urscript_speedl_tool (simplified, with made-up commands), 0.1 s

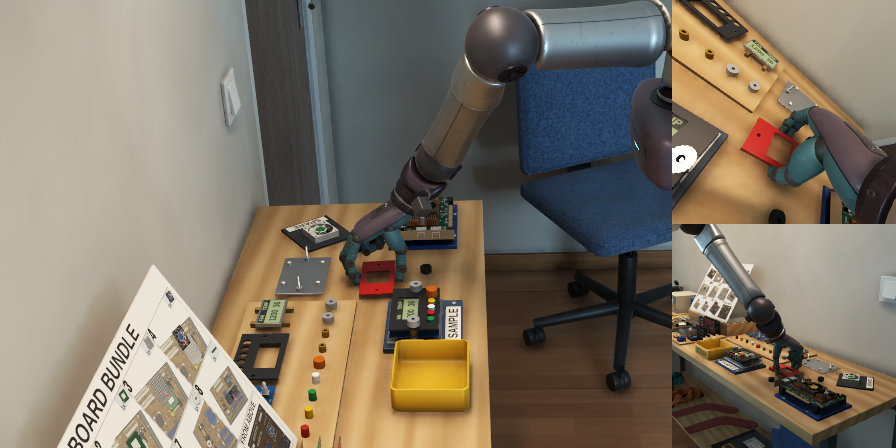R -3 922 1651, 0 100 0, -100 0 9, 56, tips 15 11 124, 24 82 125, 7 82 125, -10 43 56, -22 41 51. Base. Camera 1756, -4 44 90, 100 8 0

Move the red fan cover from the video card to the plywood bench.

speedl(in_tool([0.000, 0.000, 0.000, 0.00, 0.00, 0.00]), a=5)
rq_move(84)
set_thumb([0.000, -0.019, 0.000])
set_index([0.001, 0.018, 0.000])
set_middle([0.000, 0.022, 0.000])
set_ring([0.000, 0.000, 0.000])
set_little([0.003, -0.010, 0.010])
set_base([0.000, 0.000, 0.00])
